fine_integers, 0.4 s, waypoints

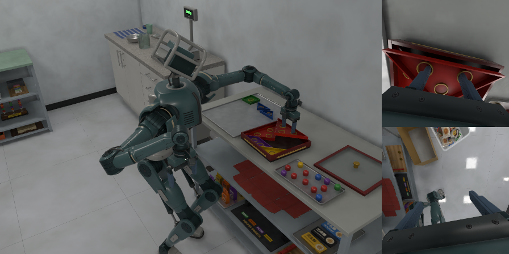R 298 -405 216, 0 -1 -100, -32 -95 1, 110. L 516 397 67, 0 -1 -100, 84 -55 0, 67. Base. Camera 900 -1315 1118, -44 73 -52, 87 49 -5
29816,-40491,21649,30925,-5098,-12,11000,51568,39661,6707,27577,14928,-12,6722,0,0,0

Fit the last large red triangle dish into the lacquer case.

29793,-40497,21649,30929,-5100,-12,11000,51746,39677,6597,27562,14934,13,6140,7,-2,1
